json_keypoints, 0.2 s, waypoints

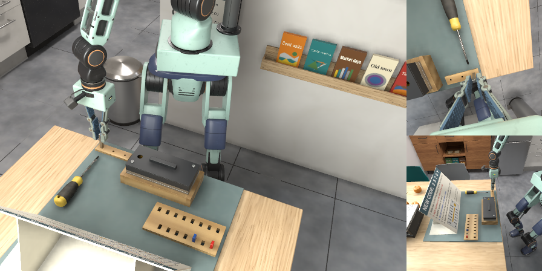R 327 -254 74, 0 0 -100, -35 -94 0, 15. Base. Camera 1155 -16 864, -73 6 -68, 0 100 9
{"arm": {"points": [326.9, -254.2, 193.6, 333.1, -238.1, 73.6, 321.1, -270.8, 73.6]}, "base": [0.0, 0.0, 0.000]}

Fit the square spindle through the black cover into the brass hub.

{"arm": {"points": [327.1, -253.2, 193.5, 330.8, -244.1, 73.5, 323.9, -262.9, 73.6]}}
